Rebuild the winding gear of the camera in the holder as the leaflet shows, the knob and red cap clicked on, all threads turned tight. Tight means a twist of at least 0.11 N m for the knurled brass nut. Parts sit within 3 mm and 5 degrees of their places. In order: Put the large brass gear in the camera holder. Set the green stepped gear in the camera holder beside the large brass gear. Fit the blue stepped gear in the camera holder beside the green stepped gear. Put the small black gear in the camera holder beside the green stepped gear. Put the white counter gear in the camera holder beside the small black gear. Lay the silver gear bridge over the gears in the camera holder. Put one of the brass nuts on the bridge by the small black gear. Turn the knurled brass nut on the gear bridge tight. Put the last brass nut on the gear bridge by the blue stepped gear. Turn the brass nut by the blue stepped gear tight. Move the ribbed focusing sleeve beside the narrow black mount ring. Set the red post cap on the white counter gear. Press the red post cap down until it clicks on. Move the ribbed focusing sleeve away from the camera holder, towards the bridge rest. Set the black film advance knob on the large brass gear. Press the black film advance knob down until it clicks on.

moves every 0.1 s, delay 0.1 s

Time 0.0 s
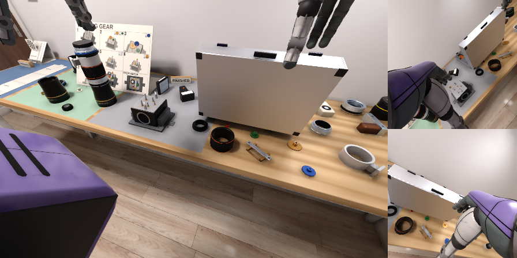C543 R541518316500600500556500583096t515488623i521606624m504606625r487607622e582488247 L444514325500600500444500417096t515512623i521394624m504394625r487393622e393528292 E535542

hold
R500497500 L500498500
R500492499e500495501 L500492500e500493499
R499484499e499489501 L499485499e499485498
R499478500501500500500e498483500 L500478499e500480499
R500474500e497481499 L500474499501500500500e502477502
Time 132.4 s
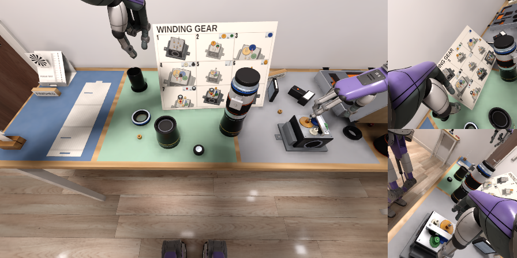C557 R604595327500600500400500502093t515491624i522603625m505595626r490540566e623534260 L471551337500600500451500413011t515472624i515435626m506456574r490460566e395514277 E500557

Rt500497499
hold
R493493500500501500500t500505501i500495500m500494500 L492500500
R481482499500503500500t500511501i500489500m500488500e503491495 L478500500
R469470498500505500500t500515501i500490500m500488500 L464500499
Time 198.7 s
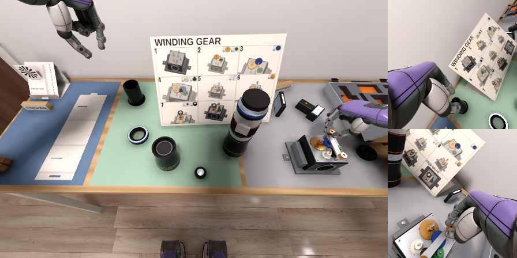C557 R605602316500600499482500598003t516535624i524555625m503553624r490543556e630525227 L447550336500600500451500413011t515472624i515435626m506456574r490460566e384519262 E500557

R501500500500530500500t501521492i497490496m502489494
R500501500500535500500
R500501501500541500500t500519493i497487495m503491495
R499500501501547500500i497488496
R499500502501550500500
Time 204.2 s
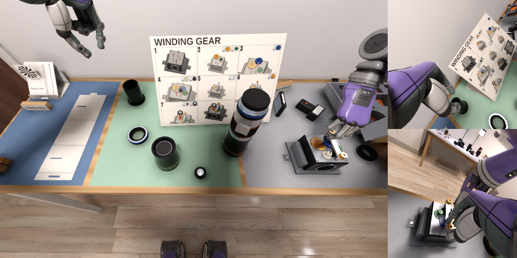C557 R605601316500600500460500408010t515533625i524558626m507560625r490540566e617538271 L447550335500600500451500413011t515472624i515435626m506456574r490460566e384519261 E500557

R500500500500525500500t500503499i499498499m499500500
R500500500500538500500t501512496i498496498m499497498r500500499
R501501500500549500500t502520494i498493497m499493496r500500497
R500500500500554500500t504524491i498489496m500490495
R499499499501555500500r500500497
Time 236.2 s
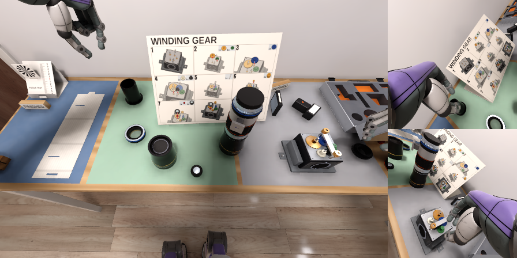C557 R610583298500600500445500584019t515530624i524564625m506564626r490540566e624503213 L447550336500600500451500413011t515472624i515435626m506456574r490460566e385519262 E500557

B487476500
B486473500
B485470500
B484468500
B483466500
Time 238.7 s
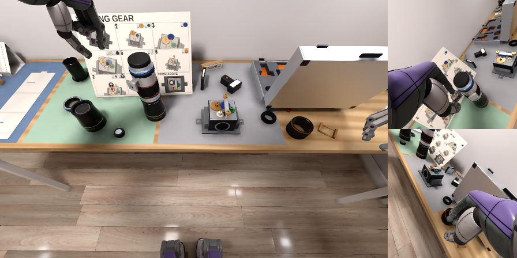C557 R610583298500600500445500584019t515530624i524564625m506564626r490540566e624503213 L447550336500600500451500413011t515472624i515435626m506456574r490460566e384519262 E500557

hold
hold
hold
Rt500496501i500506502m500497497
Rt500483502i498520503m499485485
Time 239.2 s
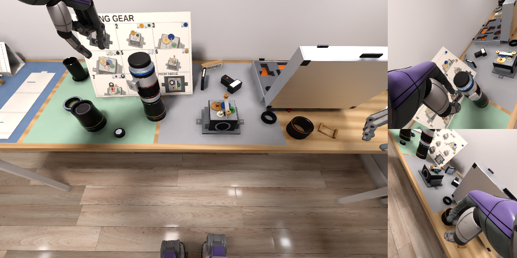C557 R610583298500600500445500584020t515529625i524565626m506563625r490540566e624503213 L447550336500600500451500413011t515472624i515435626m506456574r490460566e384519262 E500557

Rt500469501i497533501m500480467
Rt500465498i494533497m501486461
Rt501475496i494521495m501497469
Rt500487497i495509497m501500483
Rm500500492
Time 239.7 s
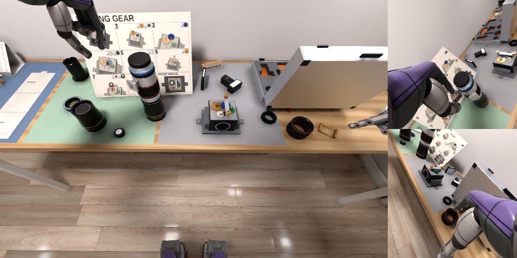C557 R610583298500600500445500584069t515490623i516602625m506544578r490540566e624503213 L447550336500600500451500413011t515472624i515435626m506456574r490460566e384519262 E500557

hold
hold
R502509514t500503501i499497501
R505518530t500505501i499495501
R507526542500502500500
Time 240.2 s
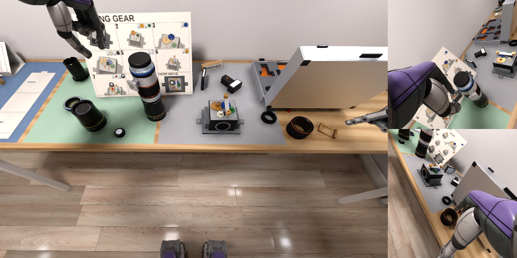C557 R611588306500600500445500584066t515492624i515601625m506544574r490540566e626507219 L447550336500600500451500413011t515472624i515435626m506456574r490460566e384519262 E500557

R508529547500505500500t500503501i500496501
R504525537500515499500i501500500
R501519524500524499500
R497512514501528499500i500501500
R494508506501527499500
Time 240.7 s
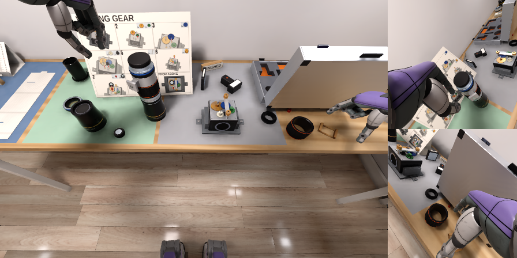C557 R612599321500600499478501598064t515493625i515601625m506544574r490540566e629519232 L447550336500600500451500413011t515472624i515435626m506456574r490460566e384519262 E500557

R492505503501526500500
R492506504501528500500
R489509510501532500500
R486513517501536500500
R483516523501539499500
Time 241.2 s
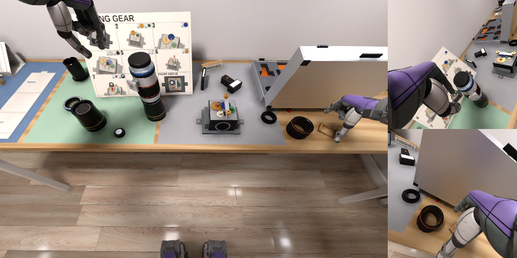C557 R606604325499600500529501596064t515493625i515600625m506544574r490540566e629529237 L447550336500600500451500413011t515472624i515435626m506456574r490460566e384519262 E500557

R482518525500537499500e487558540
R484520521500531499500
R489518515500522499500
R494512507500511500500
hold
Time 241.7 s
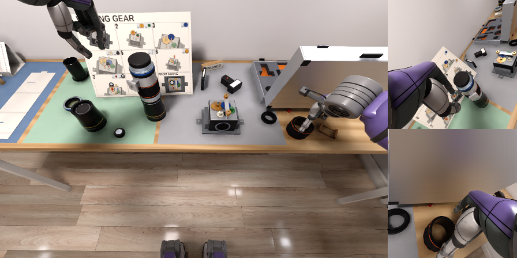C557 R599612334500600500570500571064t515493625i515600625m506544574r490540566e622551253 L447550336500600500451500413011t515472624i515435626m506456574r490460566e384519262 E500557

hold
hold
R500511500
R500522500499500499500
R500524500
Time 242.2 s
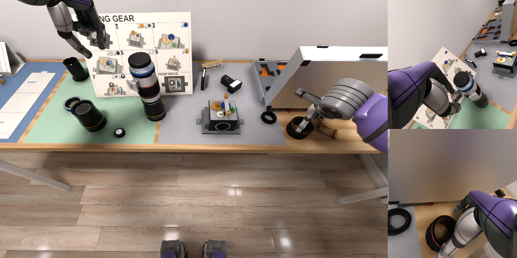C557 R599617334500600500570500571064t515493625i515600625m506544574r490540566e621553253 L447551336500600500451500413011t515472624i515435626m506456574r490460566e384519262 E500557

R500520500
R500512500
hold
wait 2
Rt500503500i500496500
hold
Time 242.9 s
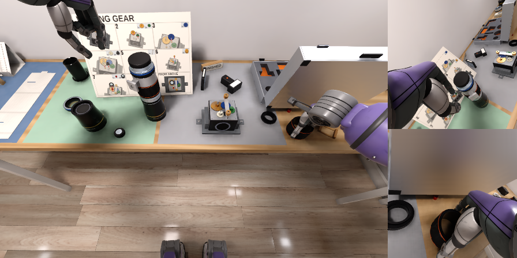C557 R599623334501600499570500571062t515494625i515599626m506544574r490540566e620556254 L447550336500600500451500413011t515472624i515435626m506456574r490460566e384519262 E500557

Rt500503500i500496500
Rt500503500i500496500
Rt500503500i500496500
Rt500503500i500496500
Rt500503500i500496500
Ri500496500
Rt500502500i500496500
Rt500502500i500501500
hold
Rt500502500
Ri500496500
Rt500506500i500491500m500500497r500500498
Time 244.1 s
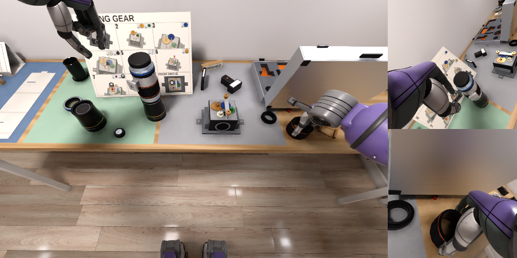C557 R599622334501600499570500571048t515503625i515589626m506544574r490540566e620556254 L447550336500600500451500413011t515472624i515435626m506456574r490460566e384519262 E500557

Rt500510500i501487500r500500497
Ri501489500m500500497r500500497
Rt500511500i501488500m500500497r500500497
Rm500500497r500500497
Rt501512500m500500497r500500497
Rm500500497r500500497
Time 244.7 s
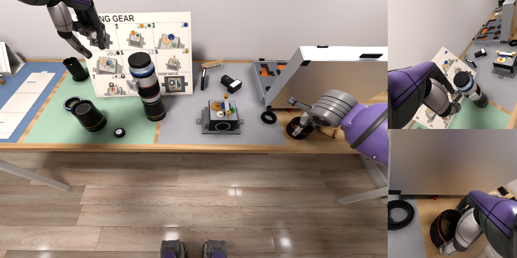C557 R599623334501600499570500571047t515504625i515587626m506544569r490540561e620556254 L447550336500600500451500413011t515472624i515435626m506456574r490460566e384519262 E500557

hold
R498495500m500500497r500501497
R495488499501500501500
R487485498m500500497
R475491495m500501498r500501499
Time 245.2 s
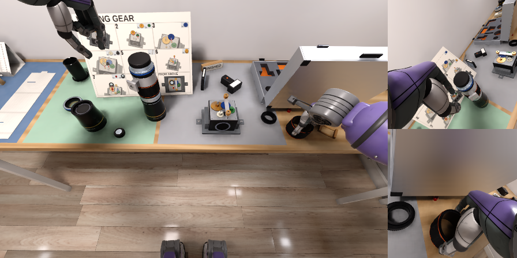C557 R597619334500600500570500571046t515504625i515587626m506544565r490541557e620555254 L447550336500600500451500413011t515472624i515435626m506456574r490460566e384519262 E500557

R466497494
R463500494e490513513
R464499495
R464499494
R465501494
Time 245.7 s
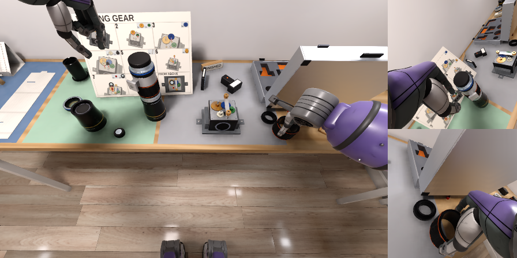C557 R577617330500600501570500571047t515504625i515587626m506545563r490542556e614562260 L447550336500600500451500413011t515472624i515435626m506456574r490460566e384519262 E500557

R467504494
R475507496
R487511498
R497511499
R500506500
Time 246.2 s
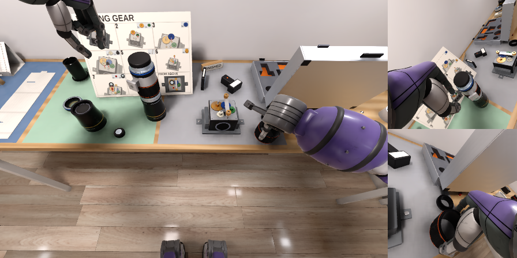C557 R567622328500600500570500571047t515504625i515587626m506545563r490542556e609569263 L447550336500600500451500413011t515472624i515435626m506456574r490460566e384519262 E500557

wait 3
Rt500506500i500494500
Rt499500500i500500501
Rt500499500i500501500
Rt500499500i500501500
Rt500498500i500502499
Rt500497500i500503500
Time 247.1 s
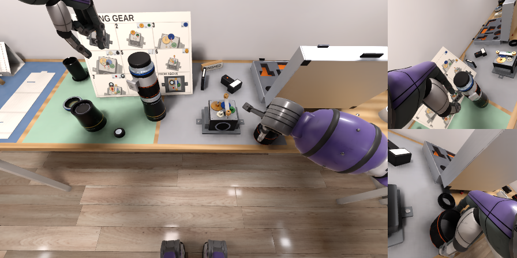C557 R567622329500600500570500571051t515501625i515590625m506545563r490542556e609569263 L447550336500600500451500413011t515472624i515435626m506456574r490460566e384519262 E500557

Rt500494500i500507500m500499504r500499504
Rt500497500m500498507r500499505
Rm500498507r500499505
Rm500500506r500499505
Rm500501504r500499505
Rm500501503
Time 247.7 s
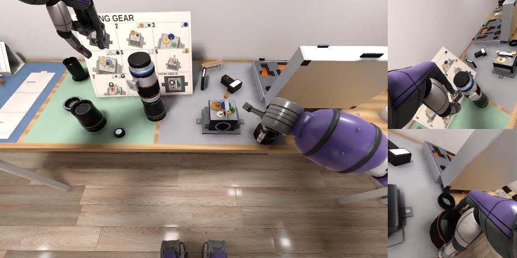C557 R567622329500600500570500571057t515498625i515597625m506543572r490540563e609569263 L447550336500600500451500413011t515472624i515435626m506456574r490460566e384519262 E500557

R500494500
R500484500
R500478500e503490505
R500477500
R500483500
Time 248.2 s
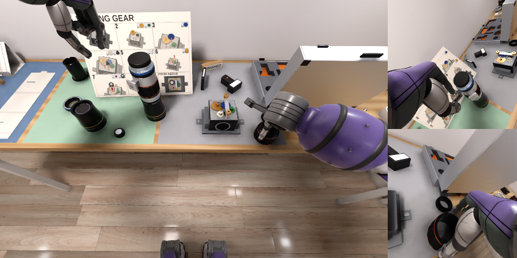C557 R567615329500600500570500571057t515498625i515597625m506544574r490540566e610566264 L447550336500600500451500413011t515472624i515435626m506456574r490460566e384519262 E500557

R500492500
hold
hold
R511497506507510506500t500502500i500498500
R522496511515519512500t500507500i500492500
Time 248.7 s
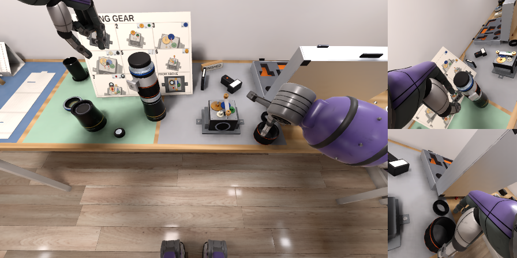C557 R569611330496600505574500567057t515498625i515596626m506544574r490540566e611565263 L447550336500600500451500413011t515472624i515435626m506456574r490460566e385519262 E500557

R527499512519522514500t500511500i500489500
R528503513522523513500t500510500i500489500
R527506514524524511500t500510500i500489500
R526509514525524509500t500510500i500489500e501507485
R525511513525524506500t500510500i500488500e495513490
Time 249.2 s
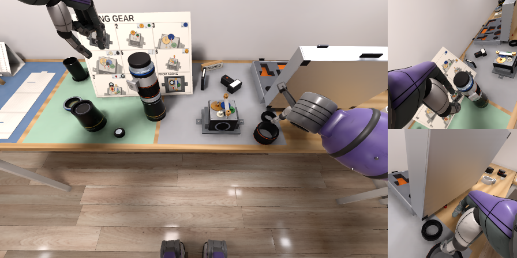C557 R581612338485589544594500533035t515512625i515580626m506544574r490540566e615566253 L447550336500600500451500413011t515472624i515435626m506456574r490460566e384519262 E500557

R524513513525524505500t500509500i500488500e489520494
R521513512524522503500t500509500i500494500e483527495
R517510511521519500500t500509500i500494500e478531496
R510505506512511499500t500503499i500494499e484521497
Rt500501500i500497500
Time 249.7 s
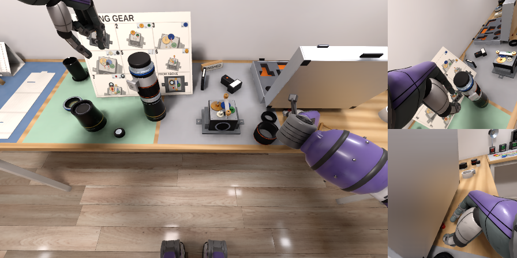C557 R593617346503562578600500495014t515526625i515567626m506544574r490540566e608578249 L447550336500600500451500413011t515472624i515435626m506456574r490460566e384519262 E500557

R500501500501501500500t500502499i500498499
Rt501507499i501495499m500500499r500500499
Rt500501500i500499500m500500501r499500500
R501500501t500503499i500497499m500500499r500500499
R506504504t499498501i499504501m500500501r500500501e497503498
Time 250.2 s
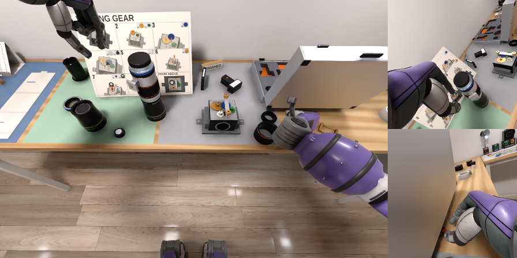C557 R594617346505561579600500494008t515529624i516562625m506543574r490540565e607578249 L447550336500600500451500413011t515472624i515435626m506456574r490460566e384519262 E500557

R511509507e493507496
R511511508t500498501e491510497
R509511508i500501500e490511498
R505509509e491509501
R503506509
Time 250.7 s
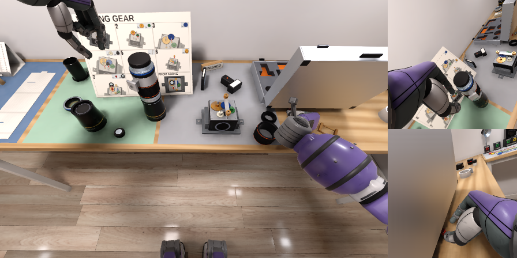C557 R599622350505561579600500494011t515528625i515565626m506544574r490540566e603583248 L447550336500600500451500413011t515472624i515435626m506456574r490460566e384519262 E500557

R501506508
R501506508
R500506507
R500506507
R500506508
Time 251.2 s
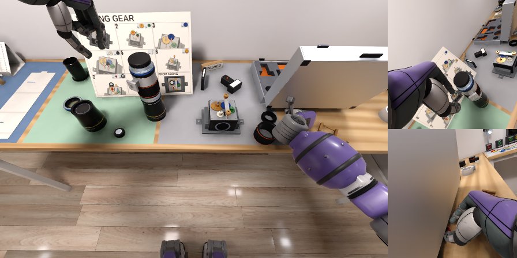C557 R599626355505561579600500494011t515528625i515565625m506544574r490540566e600585251 L447550336500600500451500413011t515472624i515435626m506456574r490460566e384519262 E500557

R500505508
R500503504499500500500
hold
hold
Rt500504500i500497500
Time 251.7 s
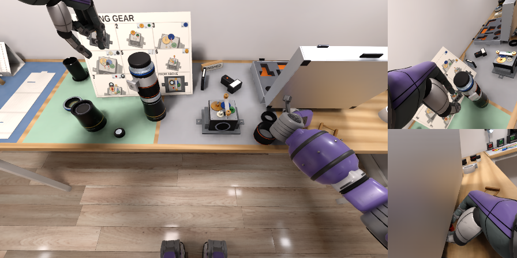C557 R599627357505562579600500494011t515528625i515565625m506544574r490540566e598585253 L447550336500600500451500413011t515472624i515435626m506456574r490460566e384519262 E500557

Rt500506500i500495500
Rt500506500i500495500
Rt500506500i501495500
Rt500505500i501495500
Rt500503499i500496499
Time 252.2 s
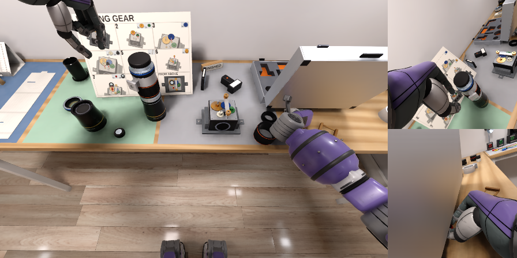C557 R599627357505561579600500494003t515534625i516560626m506544574r490540566e598585253 L447550336500600500451500413011t515472624i515435626m506456574r490460566e384519262 E500557

Rt501507497i501492497m500500497r500500497
hold
Rt500510497i501492497m500500497r500500497
Rt501509498i501492498m500500497r500500497
Rm500500497r500500497
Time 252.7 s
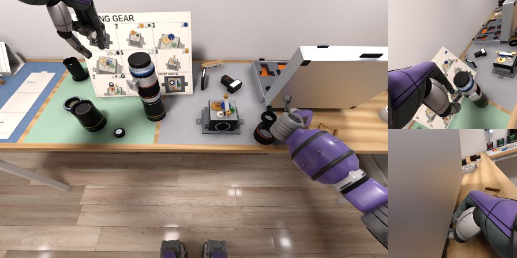C557 R599627357505561579600500494001t515535624i516559625m506544571r490540562e598585253 L447550336500600500451500413011t515472624i515435626m506456574r490460566e384519262 E500557

Rm500500497r500500497
hold
Rm500500497r500501498
R500496495
R500492489
R500490487m500500498r500501499
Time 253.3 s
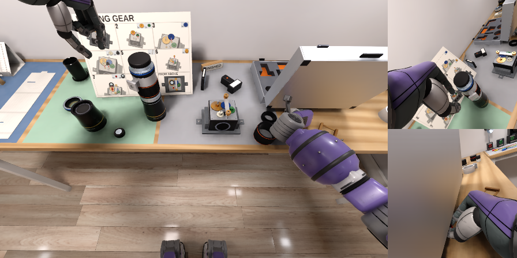C557 R599626355505561579600500494002t515535625i516559626m506544566r490541559e600585251 L447550336500600500451500413011t515472624i515435626m506456574r490460566e384519262 E500557

R498492486500501500500
R494494478500505500500
R489496469500509500500e493511483
R485496460500512500500e483520476
R484496454500514499500e473525470
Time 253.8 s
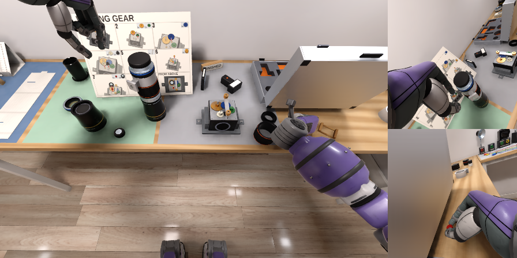C557 R595622340514562578598500482002t515535625i516559626m507544565r490542558e598588242 L447550336500600500451500413011t515472624i515435626m506456574r490460566e384519262 E500557

R486497459500513499500e471523473
R490499470500510500500e474518479
R495504484500506500500e481512487
R498508495e488507494
R500510500e493503497
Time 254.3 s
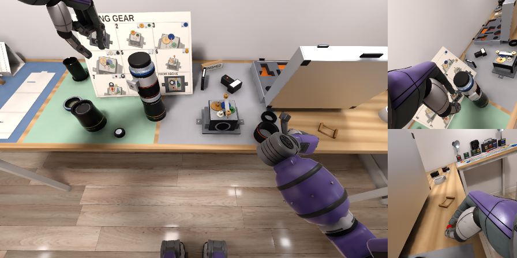C557 R592622327525562575595500468002t515535625i516559626m507544565r490542558e587597232 L447550336500600500451500413011t515472624i515435626m506456574r490460566e384519262 E500557

R500510501e496502499
R499510500e498501499
R499509500
R500505500
hold
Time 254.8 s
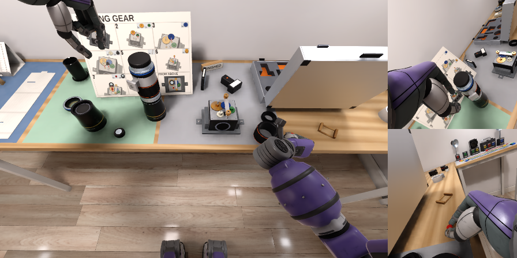C557 R591627327525561575595500468002t515535625i516559626m507544565r490542558e586597232 L447550336500600500451500413011t515472624i515435626m506456574r490460566e384519262 E500557

hold
hold
Rt501504499i501496499
Rt500499500i500499500
Ri500501500
Rt500499500i500502500
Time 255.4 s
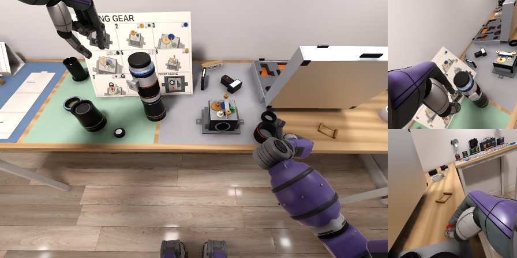C557 R591628327525561575595500468003t515534625i516560626m507544565r490542558e586597232 L447550336500600500451500413011t515472624i515435626m506456574r490460566e384519262 E500557

Rt500498500i500502500
Rt500497500i499503500
Rt500493500i499507500m500499503r500499503
Ri499506499m500499505r500499505
Rm500500504r500499506
